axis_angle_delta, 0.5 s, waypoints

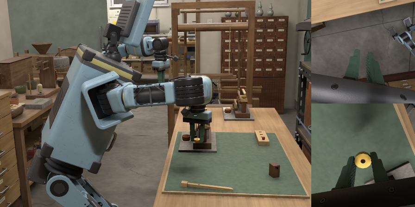R 416 -226 125, 0 0 -100, -74 68 0, 28. L 428 348 263, 0 0 -100, -73 -69 0, 14. Base. Camera -154 -1716 671, 25 94 -24, 96 -26 -3

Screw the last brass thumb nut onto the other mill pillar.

right position: 6.5 10.7 6.3; rotation: 0.00 -0.01 1.00 25.8; gripper: 0.0
left position: 0.0 0.0 0.0; rotation: -0.79 -0.61 0.05 0.1
base: 0.0 0.0 0.0
